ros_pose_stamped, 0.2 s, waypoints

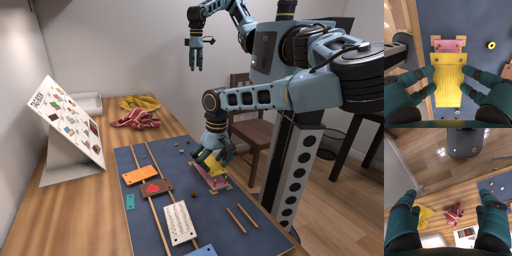R 353 -210 294, 0 0 -100, 0 100 0, 112, tips 19 -66 131, 19 66 131, -19 66 131, -19 -66 131. L 337 286 56, 0 0 -100, 94 34 0, 42, tips 19 30 115, 19 -29 114, -19 -28 114, -19 30 115. Base. Camera 454 801 440, -8 -90 -43, -100 8 2
right_pose: {position: {x: 0.3532, y: -0.2098, z: 0.2940}, orientation: {x: 0.000, y: -1.000, z: 0.000, w: 0.001}}
right_gripper: {position: 0.1117}
right_thumb: {thumb_x: 0.0186, thumb_y: -0.0658, thumb_z: 0.1312}
right_index: {index_x: 0.0186, index_y: 0.0657, index_z: 0.1312}
right_middle: {middle_x: -0.0186, middle_y: 0.0657, middle_z: 0.1312}
right_ring: {ring_x: -0.0186, ring_y: -0.0657, ring_z: 0.1312}
left_pose: {position: {x: 0.3372, y: 0.2860, z: 0.0565}, orientation: {x: -0.574, y: -0.819, z: 0.000, w: 0.000}}
left_gripper: {position: 0.0419}
left_thumb: {thumb_x: 0.0186, thumb_y: 0.0296, thumb_z: 0.1148}
left_index: {index_x: 0.0186, index_y: -0.0285, index_z: 0.1141}
left_middle: {middle_x: -0.0186, middle_y: -0.0285, middle_z: 0.1143}
left_ring: {ring_x: -0.0186, ring_y: 0.0295, ring_z: 0.1152}
base: {forward: 0.0000, left: 0.0000, turn_left: 0.000}

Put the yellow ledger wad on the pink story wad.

right_pose: {position: {x: 0.3530, y: -0.2098, z: 0.2940}, orientation: {x: 0.000, y: -1.000, z: -0.001, w: 0.001}}
left_pose: {position: {x: 0.3354, y: 0.2920, z: 0.0565}, orientation: {x: -0.574, y: -0.819, z: -0.001, w: -0.002}}
left_gripper: {position: 0.0274}
left_thumb: {thumb_x: 0.0186, thumb_y: 0.0166, thumb_z: 0.1098}
left_index: {index_x: 0.0186, index_y: -0.0095, index_z: 0.1051}
left_middle: {middle_x: -0.0186, middle_y: -0.0094, middle_z: 0.1052}
left_ring: {ring_x: -0.0186, ring_y: 0.0086, ring_z: 0.1052}
